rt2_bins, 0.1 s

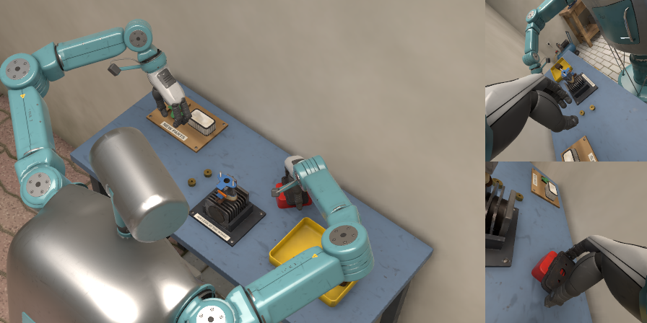R 607 -41 45, 4 -3 -100, 63 78 0, 92, tips 15 -7 124, 21 99 126, 4 101 125. L 476 253 204, 0 0 -100, 0 100 0, 28, tips 15 -25 124, 22 -68 125, 5 -68 125. Base. Camera -411 -739 1680, 47 41 -78, 66 -75 1

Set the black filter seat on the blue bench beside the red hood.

0 128 128 136 128 128 128 20 128 128 128 128 128 128 128 128 128 128 128 128 128 128 128 180 128 128 128 128 128 128 128 128 128 128 128 128
